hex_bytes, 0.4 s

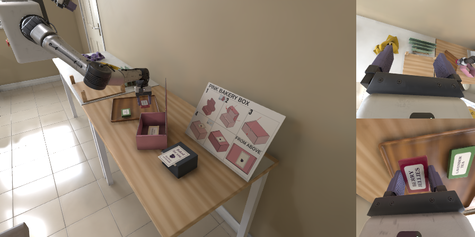R -206 592 1123, 6 97 -22, -97 0 -26, 54. L -770 115 1708, 73 58 37, 55 -18 -81, 94. Base. Camera 1449, 0 53 85, 100 0 0

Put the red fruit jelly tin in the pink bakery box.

BCA7DA6467D77FE8E183B800800800800800800000800800800
